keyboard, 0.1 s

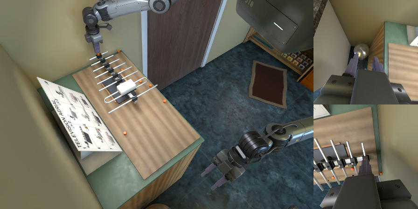R -311 812 878, -4 100 -4, -60 0 80, 0. L 224 760 162, -53 77 -36, -57 0 82, 44. Base. Camera 967, 3 84 54, 100 -4 0

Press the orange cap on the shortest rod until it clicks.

R> d1 w1 l1
